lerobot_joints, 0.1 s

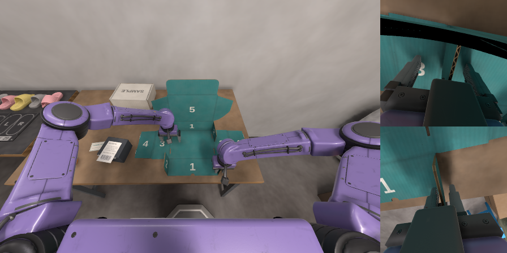R joints 98 47 55 131 -84 -76 106, 334 -148 34, 0 0 -100, 1 -100 0, 25. L joints 99 23 52 86 -62 -65 76, 523 115 15, 3 0 -100, 0 -100 0, 94. Torso joints 745. Base. Head 0 53. Camera 118 -1 673, 61 0 -79, 0 -100 0
{"right_j1.pos": 97.7, "right_j2.pos": 47.3, "right_j3.pos": 55.1, "right_j4.pos": 130.7, "right_j5.pos": -84.5, "right_j6.pos": -76.4, "right_j7.pos": 106.2, "right_grip.pos": 27, "left_j1.pos": 98.5, "left_j2.pos": 22.8, "left_j3.pos": 51.7, "left_j4.pos": 86.4, "left_j5.pos": -61.7, "left_j6.pos": -64.9, "left_j7.pos": 75.7, "left_grip.pos": 100, "t1.pos": 744.5, "forward.pos": 0.0, "left.pos": 0.0, "turn_left.pos": 0.0, "pan.pos": -0.1, "tilt.pos": 52.8}

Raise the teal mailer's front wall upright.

{"right_j1.pos": 97.7, "right_j2.pos": 46.9, "right_j3.pos": 55.4, "right_j4.pos": 129.8, "right_j5.pos": -83.7, "right_j6.pos": -76.3, "right_j7.pos": 105.5, "right_grip.pos": 27, "left_j1.pos": 96.2, "left_j2.pos": 21.9, "left_j3.pos": 52.0, "left_j4.pos": 83.2, "left_j5.pos": -60.4, "left_j6.pos": -65.3, "left_j7.pos": 73.5, "left_grip.pos": 100, "t1.pos": 743.5, "forward.pos": 0.0, "left.pos": 0.0, "turn_left.pos": 0.0, "pan.pos": -0.1, "tilt.pos": 52.7}
